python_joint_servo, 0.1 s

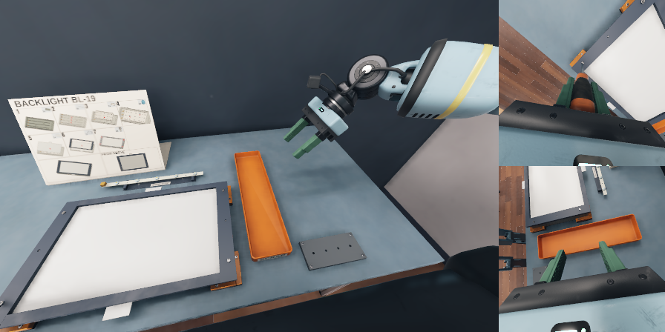R joints 141 53 -116 97 -41 60 118, 516 -195 215, 1 64 -77, 100 0 1, 62. L joints 126 99 -81 125 100 -107 58, 309 478 201, 1 0 -100, 51 -86 0, 29. Torso joints 429. Base. Head -10 45. Camera 182 -14 491, 70 -13 -70, -18 -98 0
right.servo_j([2.458, 0.929, -2.032, 1.699, -0.707, 1.050, 2.062])
right.gripper.move(0.062)
left.servo_j([2.193, 1.727, -1.421, 2.178, 1.743, -1.865, 1.011])
left.gripper.move(0.029)
torso.move(0.429)
base.move(0.000, 0.000, 0.000)
head.move(-0.178, 0.780)

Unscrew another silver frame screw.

right.servo_j([2.461, 0.929, -2.031, 1.699, -0.707, 1.052, 2.063])
left.servo_j([2.179, 1.723, -1.406, 2.166, 1.748, -1.872, 0.513])
left.gripper.move(0.000)
torso.move(0.428)
